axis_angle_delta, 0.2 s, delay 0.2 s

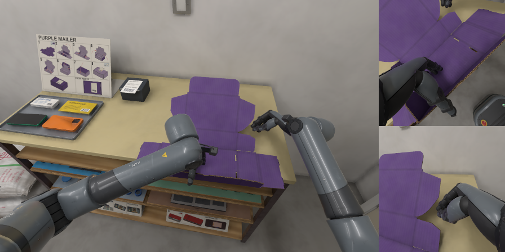R 689 -166 920, 7 67 -74, 100 -5 6, 0, tips 16 42 122, 24 52 125, 6 52 125, -13 52 121. L 477 45 889, -34 -2 -94, -93 18 33, 96, tips 17 12 122, 29 -105 124, 6 -106 125, -18 -107 121. Base. Camera 127 13 1445, 71 11 -70, 15 -99 0

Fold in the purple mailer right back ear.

right position: -0.5 0.8 -1.8; rotation: -0.05 0.99 0.16 0.1; thumb: 0.1 0.3 -0.1; index: 0.0 -0.1 -0.1; middle: 0.0 -0.1 0.0; ring: 0.0 0.0 0.0
left position: 0.0 0.1 -1.0; rotation: 0.00 1.00 -0.05 1.7; thumb: 0.0 -0.3 0.1; index: 0.0 -0.1 0.0; middle: 0.0 -1.1 -0.2; ring: 0.0 0.1 0.0
base: 0.0 0.0 0.0
